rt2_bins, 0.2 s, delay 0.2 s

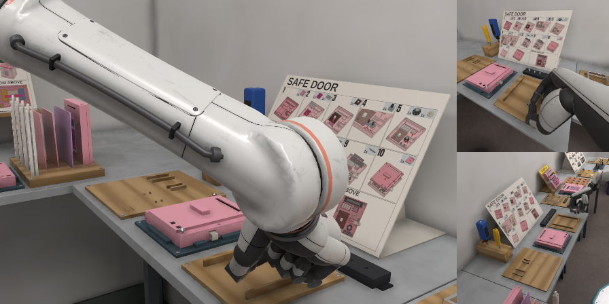R 93 -562 44, 42 38 -83, 68 -74 0, 0, tips 25 54 154, 26 77 157, 9 62 97, -14 58 86, -31 57 78. Base. Camera -509 -517 362, 97 -2 -25, -2 -100 1

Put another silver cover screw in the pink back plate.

0 154 146 129 109 151 122 255 128 128 128 128 128 128 128 128 128 128 128 128 128 128 128 128 128 128
